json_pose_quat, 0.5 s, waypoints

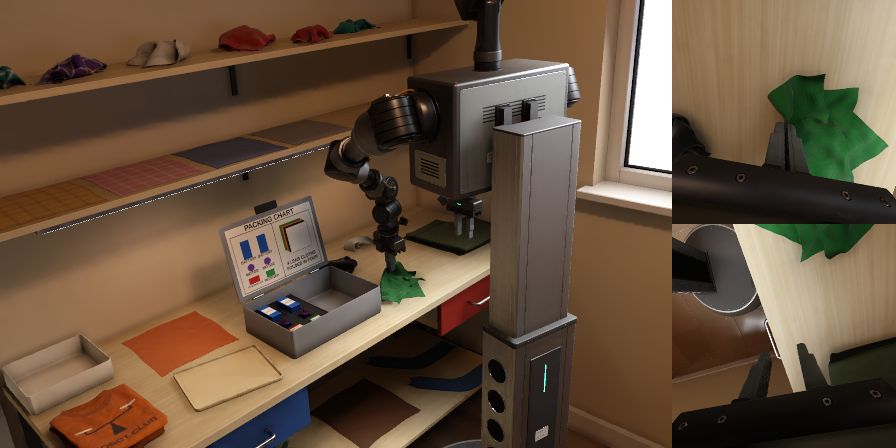R 370 -205 932, 0 0 -100, 99 17 0, 35. L 491 5 828, 9 -9 -99, -99 -9 -8, 2. Base. Camera -1119 1072 1746, 82 -44 -36, -50 -86 -7
{"right": {"position": [0.370, -0.205, 0.932], "rotation": [0.001, -0.644, -0.765, -0.001], "gripper": 0.035}, "left": {"position": [0.491, 0.005, 0.828], "rotation": [0.002, 0.735, -0.675, 0.061], "gripper": 0.002}, "base": [0.000, 0.000, 0.000]}

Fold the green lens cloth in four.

{"left": {"position": [0.544, 0.014, 0.823], "rotation": [0.002, 0.735, -0.673, 0.087], "gripper": 0.005}}
